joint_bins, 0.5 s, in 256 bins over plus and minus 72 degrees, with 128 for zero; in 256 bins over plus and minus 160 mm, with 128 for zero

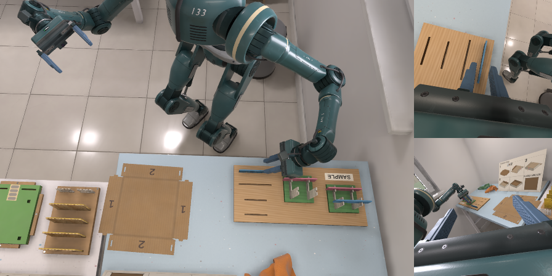R joints 38 29 -1 103 -68 84 -30, 456 -144 1114, 7 99 -7, 98 -8 -17, 110. L joints -44 48 61 108 -81 91 -65, 268 488 871, 37 -47 -80, -78 -63 0, 26. Torso joints 337. Base. Camera 650 540 1874, -30 -25 -92, -65 76 0

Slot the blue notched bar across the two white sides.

128 128 128 128 128 128 128 255 130 127 118 128 124 121 127 41 128 128 128 128
